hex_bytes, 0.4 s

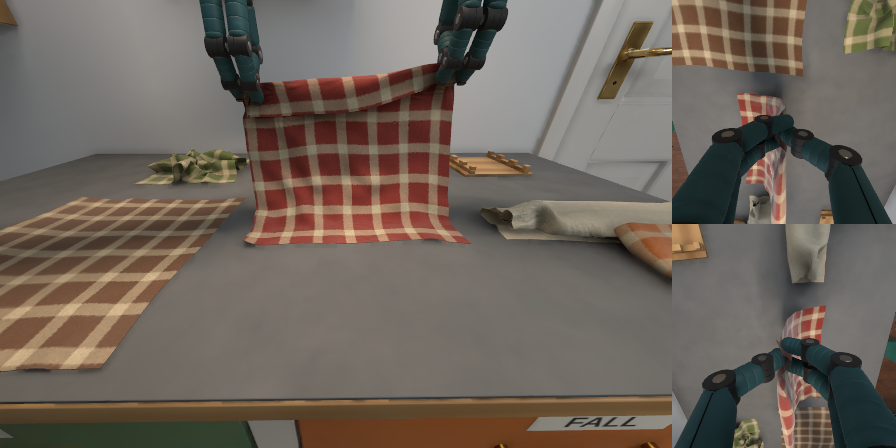R 132 -15 323, 0 100 0, 0 0 -100, 0, tips 0 -5 142, 12 5 144, -12 7 145. L -103 5 323, 0 100 1, -1 -1 100, 0, tips 0 3 142, 12 1 142, -12 -7 145. Base. Head 0 30. Camera 337, 0 50 87, 100 0 0

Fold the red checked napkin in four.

8096B099F800800800FFF8008008008008008008008008007FA94F99E80D802801FFF800800800800800800800800800800800800800800
